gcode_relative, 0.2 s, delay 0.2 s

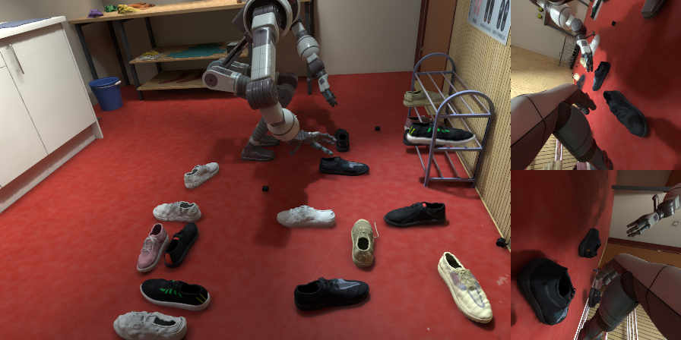R 473 -245 155, 88 -5 -47, 6 100 0, 108, tips 22 -7 154, 30 122 155, 6 122 154. L 471 242 247, 58 1 -81, -1 100 1, 108, tips 21 6 153, 30 -122 155, 6 -122 155. Base. Camera 532 -2039 1109, -24 83 -51, 97 21 -11

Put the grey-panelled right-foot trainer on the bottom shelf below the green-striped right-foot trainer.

T1 G91 G1 X0.1 Y0.4 Z-34.0 A0.0 B0.0 C0.0 S95.3
T1 M100 (thumb) 0.4 7.6 0.0
T1 M100 (index) 0.0 -6.3 0.0
T1 M100 (middle) 0.0 -7.2 0.0
M100 (base) 0.0 -0.3 0.0
